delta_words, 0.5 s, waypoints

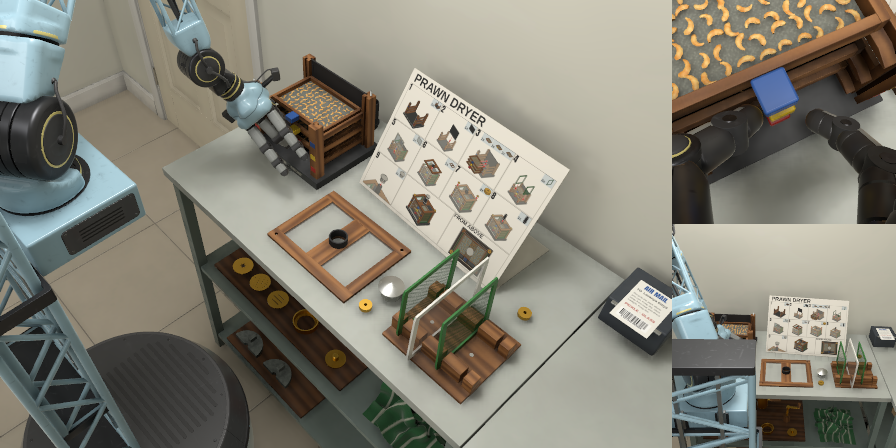R -122 978 1189, 59 79 16, 25 0 -97, 37, tips 0 -31 176, 30 125 157, 0 30 178, -30 125 157. Camera 1066, 0 74 67, 100 0 0

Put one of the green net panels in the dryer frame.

R left 19 up 6 near 51 tipaway 0 open 1t500499500i500500500m500500500r500500500
